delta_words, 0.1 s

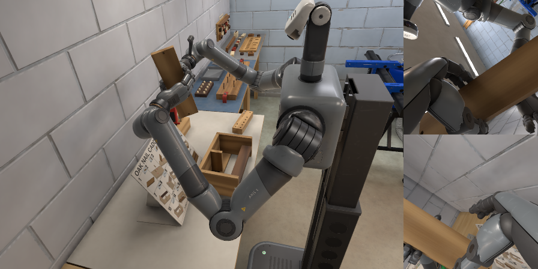R -128 405 968, 17 16 -97, -97 20 -14, 96, tips 17 -13 122, 29 105 124, 6 107 124, -18 107 121. L -122 364 861, -17 -19 97, -97 20 -13, 69, tips 17 -4 124, 27 -89 125, 6 -90 124, -16 -90 121. Base. Camera 892, -5 57 82, 100 8 0

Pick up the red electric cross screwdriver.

R up 1 near 1t500500500i500501499m500500500r500500500 L up 1 close 15t502467496i498519499m500511499r500504500 B500500500
